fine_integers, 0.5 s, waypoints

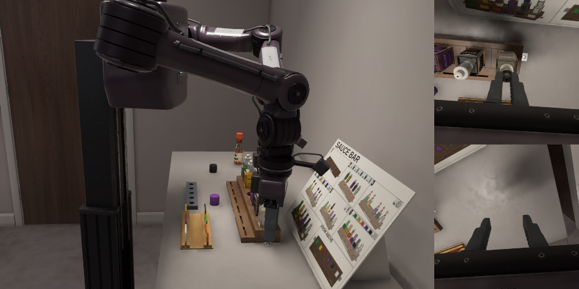R 385 -378 1057, 0 0 -100, -15 -99 0, 50. L 389 -77 1010, 1 0 -100, 17 -99 0, 11. Base. Camera 336 -1091 1432, -9 96 -27, 99 10 3
38520,-37766,105687,31312,-2349,-22,5032,38889,-7728,100973,31273,2697,111,1135,0,0,0

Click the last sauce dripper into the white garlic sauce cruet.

38665,-37807,105659,31319,-2322,-49,5032,39088,-7709,101573,31261,2707,-45,30,2,12,-6
